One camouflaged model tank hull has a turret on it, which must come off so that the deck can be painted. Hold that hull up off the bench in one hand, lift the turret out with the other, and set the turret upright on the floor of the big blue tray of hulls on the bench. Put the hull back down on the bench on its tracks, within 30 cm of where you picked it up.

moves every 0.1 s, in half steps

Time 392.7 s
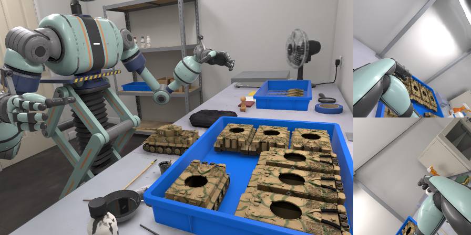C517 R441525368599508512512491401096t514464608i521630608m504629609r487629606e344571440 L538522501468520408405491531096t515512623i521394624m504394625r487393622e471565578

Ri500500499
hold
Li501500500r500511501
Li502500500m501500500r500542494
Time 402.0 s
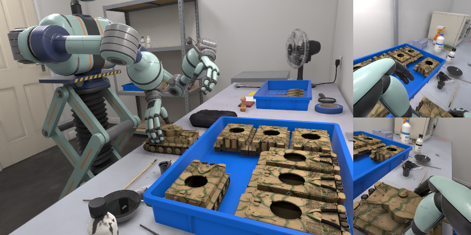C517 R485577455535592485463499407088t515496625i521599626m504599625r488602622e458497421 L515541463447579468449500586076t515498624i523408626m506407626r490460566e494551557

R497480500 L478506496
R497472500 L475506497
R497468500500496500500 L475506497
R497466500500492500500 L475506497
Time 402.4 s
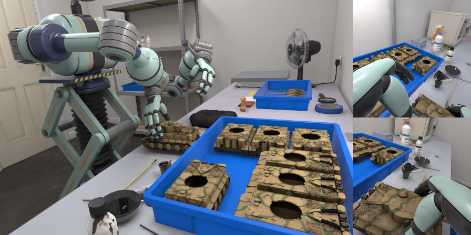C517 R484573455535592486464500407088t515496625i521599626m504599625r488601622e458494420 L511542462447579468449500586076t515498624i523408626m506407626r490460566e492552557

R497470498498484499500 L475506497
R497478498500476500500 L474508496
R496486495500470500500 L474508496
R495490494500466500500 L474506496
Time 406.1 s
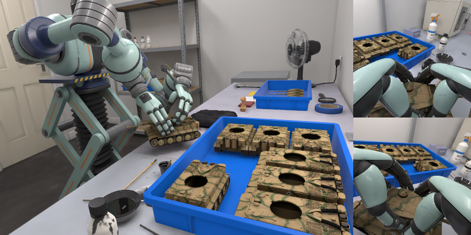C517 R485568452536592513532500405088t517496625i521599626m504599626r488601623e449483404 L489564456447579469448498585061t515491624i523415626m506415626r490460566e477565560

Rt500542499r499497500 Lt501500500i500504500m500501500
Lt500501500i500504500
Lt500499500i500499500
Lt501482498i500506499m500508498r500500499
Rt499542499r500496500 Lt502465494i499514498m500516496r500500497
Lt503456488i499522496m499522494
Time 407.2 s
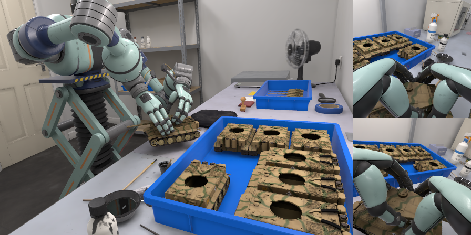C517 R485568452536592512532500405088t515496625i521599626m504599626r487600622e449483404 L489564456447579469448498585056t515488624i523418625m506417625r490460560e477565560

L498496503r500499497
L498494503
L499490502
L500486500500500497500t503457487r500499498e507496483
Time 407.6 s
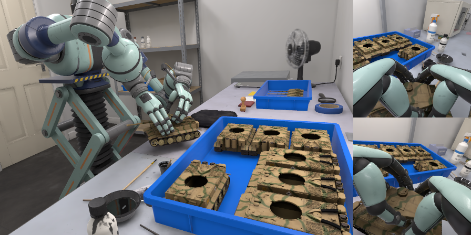C517 R485568452536592512532500405088t515496625i521599626m504599626r487600622e449483404 L489563456447579469448498585056t515488624i523418625m506417625r490459557e477564560

L503482502502500494500
L511480505503500492500
Rt499542499r501495501 L528480513503500492500
L548482520503500492500
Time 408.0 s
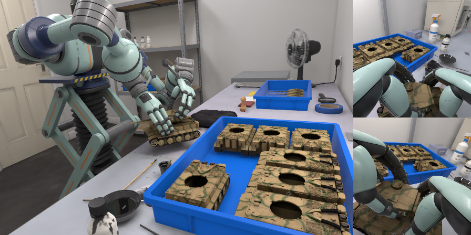C517 R485568452536592513532500405088t515496625i521599626m504599626r488600622e449483404 L494559457451582471448499585056t515488624i523418625m506417625r490458556e480563559

L568482525
L580484529
L584486527
L582488520498496499500
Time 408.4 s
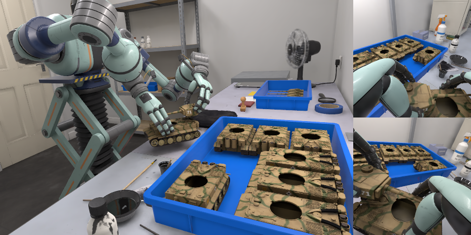C517 R485568452536592512532500405088t514496625i521599626m504599626r488600622e449483404 L511556463452583471447499585056t515488624i523418625m506417625r490458556e487557561

L564494497498488499500
L546498471497478500500
L529502447497470500500
L519504432497464500500
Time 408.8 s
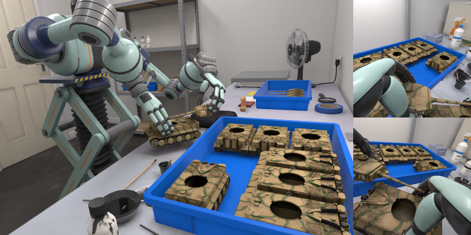C517 R485568452536592512532500405088t514496625i521599626m504599626r488600622e449483404 L521557455457582463435500576055t504488623i525421625m507417625r490458556e489555557

Rt501541500r500495501 L517502426497462500500
L519500422497458500500t522455488i497517497r500499500
L518498421497456500500t532455489i497514497m497524493e498492432
L516500420496456499500t537454489m496526492e510480443
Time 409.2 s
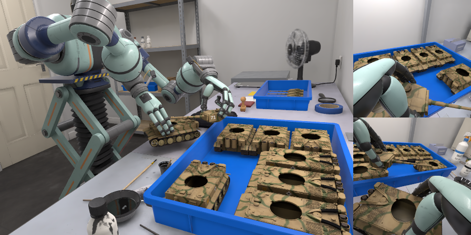C517 R485568452536592513532500405088t514495625i521599626m504599626r488600622e449483404 L526558439467581452417500556056t514490624i524420625m506417626r490457556e488556544

Rt502542500r500496501 L514502423496458499500t520453486i497517496m498524492e516472447
L515502425497460500500t505454486i497521496m500522493e515470439
L514502423497460500500t495456487e501474424
L514502423497460500500
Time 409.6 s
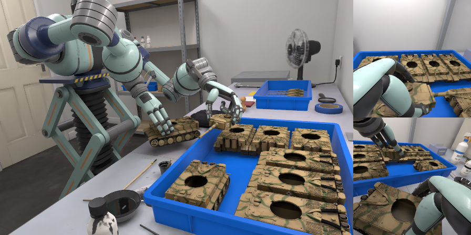C517 R485568452536592512532500405088t514495625i521599626m504598626r488600622e449483404 L530559422482580443405500531051t526486624i522419625m505420625r490457556e490551533

L512500422496462499500t493459487i500522496
Rt503542500r499497500 L512504425497462500500e483464408
L509508433497466500500t494459487e493454421
L509512447498472499500e497454436
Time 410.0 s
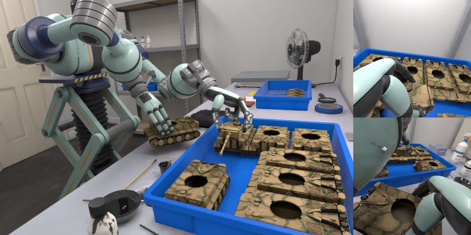C517 R485568452536592512532500405088t515495625i521599626m504598626r487599622e449483404 L534561407496579439400500506052t518486624i523420625m506419625r490457556e486546517

Rr500496501 L503516468498482499500e500466456
L501514486498490499500e502478474
L500508497e503484485
hold
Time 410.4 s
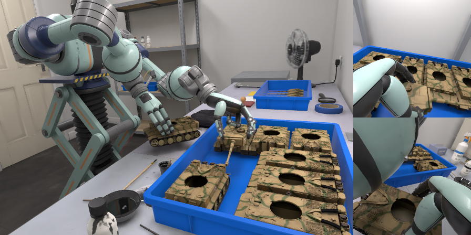C517 R485568452536592512532500405088t515495625i521599626m504598626r488599622e449483404 L535563403500579438400500500052t515486624i524420625m506418625r490457556e486542512

hold
hold
hold
hold
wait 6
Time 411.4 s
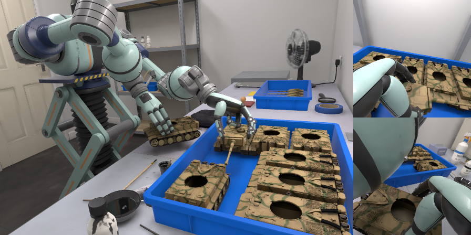C517 R485568452536592512532500405088t515495625i521599626m504598626r488599622e449483404 L535563403500579438400500500052t514486624i524421625m506418625r490457556e486542512

hold
hold
hold
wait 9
Lt505458487i497520496
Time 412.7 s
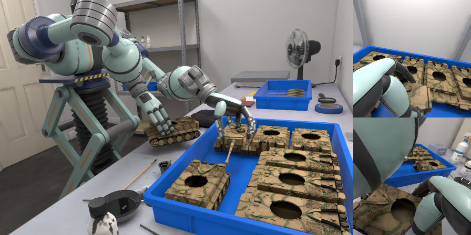C517 R485568452536592512532500405088t515495625i521599626m504598626r488599622e449483404 L535563403500579438400500500052t514486624i524421625m506418625r490457556e486542512

hold
hold
hold
hold
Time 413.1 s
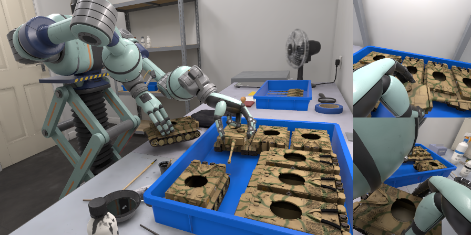C517 R485568452536592512532500405088t515495625i521599626m504598626r488599622e449483404 L535563403500579438400500500052t517486624i523420625m505418625r490457556e486542512

hold
Lt501458486
hold
hold
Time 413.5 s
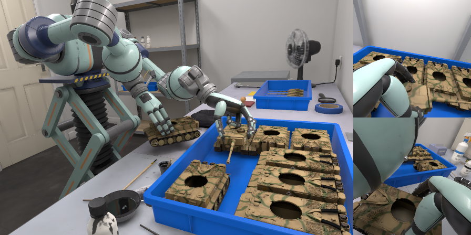C517 R485568452536592512532500405088t515495625i521599626m504598626r488599622e449483404 L535563403500579438400500500052t515486624i523420625m505418625r490457556e486542512

hold
hold
hold
hold
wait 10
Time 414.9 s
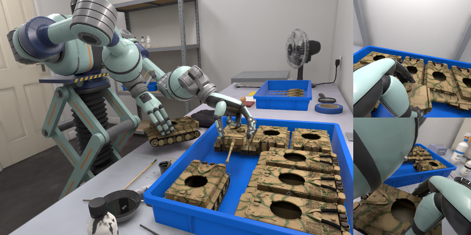C517 R485568452536592512532500405088t515495625i521599626m504598626r488599622e449483404 L535563403500579438400500500052t514486624i523420625m505418625r490457556e486542512

hold
hold
hold
hold
hold
hold
hold
hold
hold
Rt501541500
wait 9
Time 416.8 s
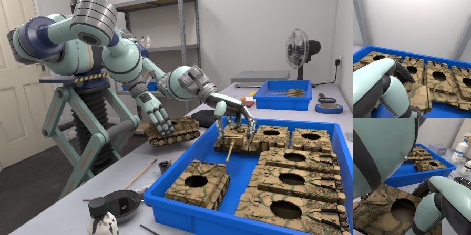C517 R485568452536592512532500405088t515495625i521599626m504598626r488599622e449483404 L535563403500579438400500500052t514486624i523420625m505418625r490457556e486542512

hold
hold
hold
hold
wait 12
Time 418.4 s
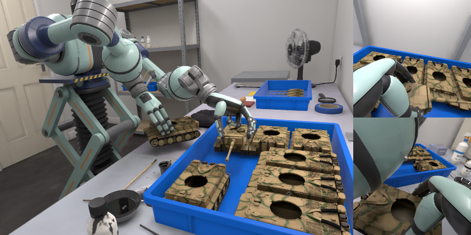C517 R485568452536592512532500405088t515495625i521599626m504598626r488599622e449483404 L535563403500579438400500500052t514486624i523420625m505418625r490457556e486542512

Lt502458487m501522495
hold
hold
hold
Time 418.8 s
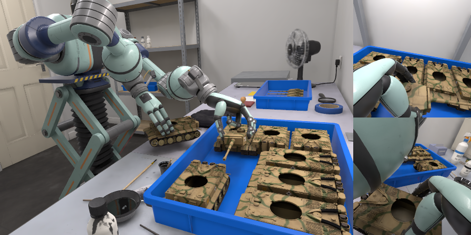C517 R485568452536592512532500405088t515495625i521599626m504598626r488599622e449483404 L535563403500579438400500500052t512486624i523420625m507417625r490457556e486542512

hold
hold
Lt506459487m500523494
hold
hold
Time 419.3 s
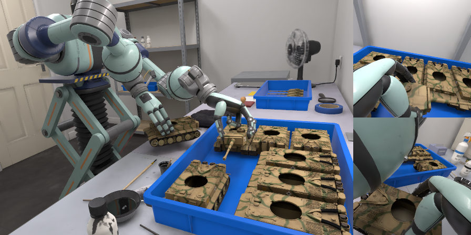C517 R485568452536592512532500405088t515495625i521599626m504598626r488599622e449483404 L535563403500579438400500500052t513486624i523420625m507417625r490457556e486542512

hold
hold
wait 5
Lt505458486m499523494
hold
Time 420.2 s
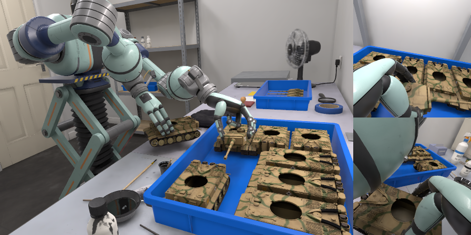C517 R485568452536592512532500405088t515495625i521599626m504598626r488599622e449483404 L535563403500579438400500500052t514486624i523420625m507417625r490457556e486542512

hold
hold
hold
hold
hold
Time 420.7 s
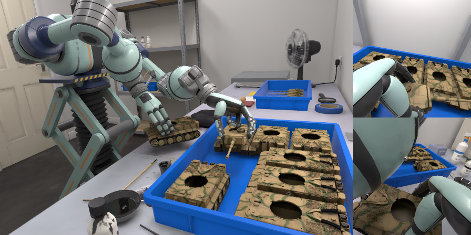C517 R485568452536592512532500405088t515495625i521599626m504598626r488599622e449483404 L535563403500579438400500500052t515486624i523420625m506418625r490457556e486542512

hold
hold
hold
hold
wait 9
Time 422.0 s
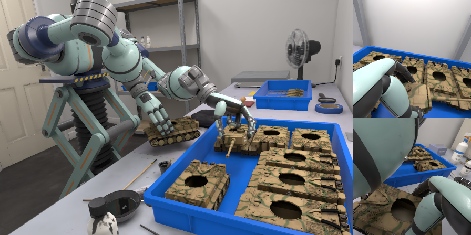C517 R485568452536592512532500405088t515495625i521599626m504598626r488599622e449483404 L535563403500579438400500500052t515486624i523420625m506418625r490457556e486542512

hold
hold
Lt502459486
hold
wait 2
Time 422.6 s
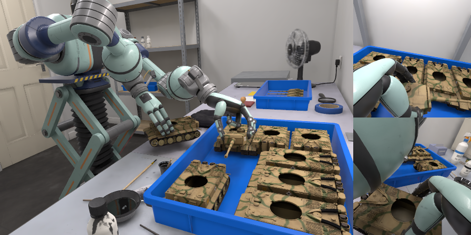C517 R485568452536592512532500405088t515495625i521599626m504598626r488599622e449483404 L535563403500579438400500500052t514486624i523420625m506418625r490457556e486542512

hold
hold
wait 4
Rt501540500i499472501r500495501
hold
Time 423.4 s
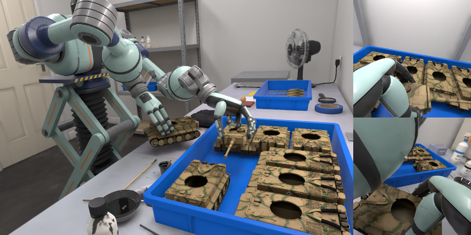C517 R485568452536592512532500405088t515495625i521598626m504598626r488599622e449483404 L535563403500579438400500500052t513486624i523420625m506417625r490457556e486542512

Lt505459487
hold
hold
hold
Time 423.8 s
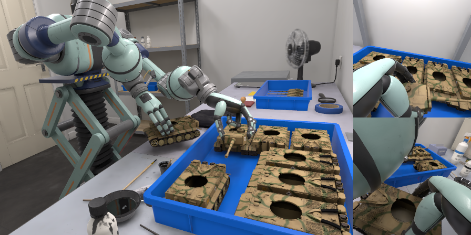C517 R485568452536592512532500405088t515495625i520598626m504598626r488598623e449483404 L535563403500579438400500500052t515486624i523420625m506418625r490457556e486542512

hold
hold
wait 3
R497500500 L495500504503498500500
R496502499 L496504505504494501500e505480484
